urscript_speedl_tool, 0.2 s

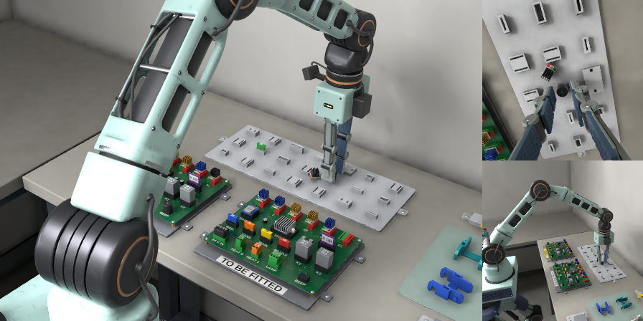R 193 714 1058, 1 100 0, 59 0 81, 25. Base. Camera 749, 1 55 83, 100 -3 0

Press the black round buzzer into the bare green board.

speedl(in_tool([0.000, 0.000, 0.008, 0.00, 0.00, 0.00]), a=5)
rq_move(209)
set_base([0.000, 0.000, 0.00])
